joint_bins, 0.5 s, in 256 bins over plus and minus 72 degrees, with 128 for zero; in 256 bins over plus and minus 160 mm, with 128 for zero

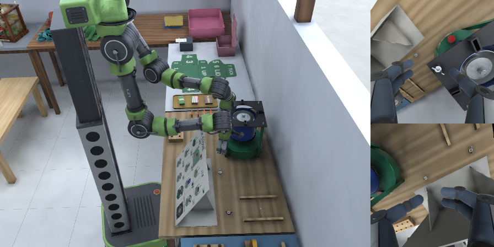R joints 20 -1 103 38 -89 109, 474 -289 229, 0 0 -100, -57 -82 0, 30, tips 0 -24 130, 12 23 131, -12 23 131. L joints -45 29 70 -37 -89 -104, 531 -140 274, -2 -2 -100, 84 55 -3, 71, tips 0 43 144, 12 -44 146, -12 -46 146. Torso joints 837. Base. Camera 80 -1319 1327, 15 74 -65, 97 -23 -4

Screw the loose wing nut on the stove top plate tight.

128 128 128 128 128 128 61 128 128 128 128 128 128 128 128 128 126 131 126 129 115 144 147 128 129 129 128 128 128 128 128 128 128 128 128 128
